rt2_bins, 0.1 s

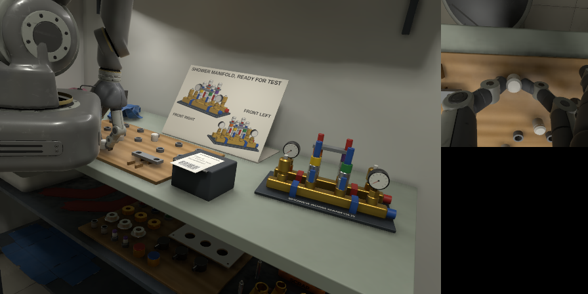R 174 351 42, -7 -2 -100, -60 80 2, 18, tips 0 -23 175, 30 106 170, 0 19 177, -30 107 170. Camera 172 -561 330, 36 88 -30, 93 -34 12

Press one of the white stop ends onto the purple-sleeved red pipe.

0 136 121 138 128 128 128 249 128 128 128 128 127 128 128 128 128 128 126 129
